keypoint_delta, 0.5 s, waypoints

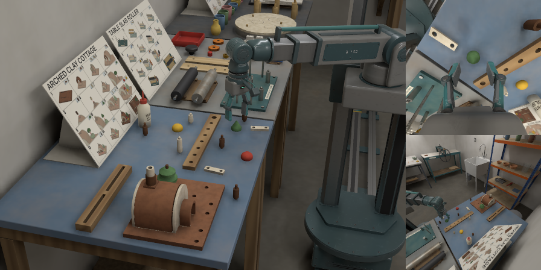R 112 881 1622, 0 100 0, -82 0 -57, 56. Base. Camera 942, 0 51 86, 100 0 0

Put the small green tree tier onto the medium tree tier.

R499544500502499500502500500
